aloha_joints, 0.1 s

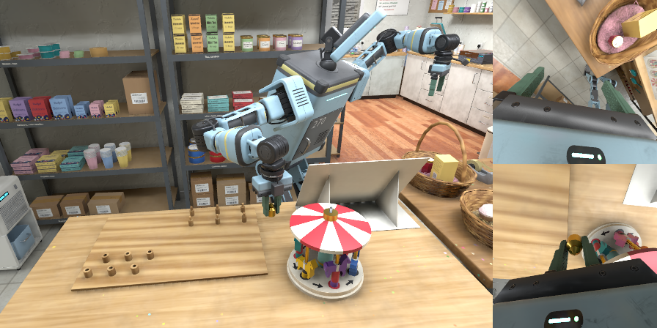R joints -39 70 68 112 -97 98 -154, 285 -587 168, -1 0 -100, 39 92 -1, 27. L joints 8 124 25 102 123 -90 24, 422 418 380, 0 0 -100, 0 -100 0, 110. Torso joints 436. Base. Camera 808 -1224 727, -63 64 -44, 72 69 -2
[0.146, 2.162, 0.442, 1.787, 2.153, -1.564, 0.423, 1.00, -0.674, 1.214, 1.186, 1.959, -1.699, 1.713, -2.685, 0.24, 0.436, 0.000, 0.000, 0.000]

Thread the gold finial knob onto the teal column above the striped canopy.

[0.146, 2.161, 0.442, 1.787, 2.153, -1.564, 0.423, 1.00, -0.633, 1.343, 1.200, 1.899, -1.636, 1.757, -2.660, 0.00, 0.436, 0.000, 0.000, 0.000]
